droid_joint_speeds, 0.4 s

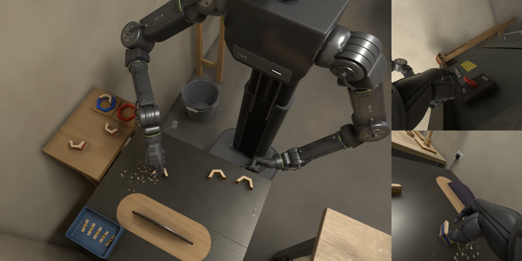R joints 36 51 -66 105 46 -39 22, 476 -143 970, -1 12 -99, 82 57 6, 9, tips 13 24 105, 13 55 106, 5 36 62, -8 34 55, -18 33 50. L joints -17 36 -51 79 19 37 -87, 272 121 820, 96 -14 -26, 14 99 0, 0, tips 28 -65 79, 24 -92 102, 4 -33 53, -8 -31 49, -19 -31 46. Torso joints 914. Base. Camera 691 181 1878, -39 -30 -87, -58 81 -2

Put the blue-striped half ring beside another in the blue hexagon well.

[0.32, 0.03, -0.31, -0.14, 0.87, 0.12, -1.54, 0.89, 0.000, 0.000, 0.000, 0.000, 0.000, 0.000, 0.000, 0.000, 0.000, 0.000, 0.000, 0.000, 0.000, 0.000, 0.000, 0.00, 0.00, 0.00, 0.00, 0.00, 0.00, 0.00, 1.00, 0.000, 0.000, 0.000, 0.000, 0.000, 0.000, 0.000, 0.000, 0.000, 0.000, 0.000, 0.000, 0.000, 0.000, 0.000, 0.000, 0.000, 0.000, 0.000]
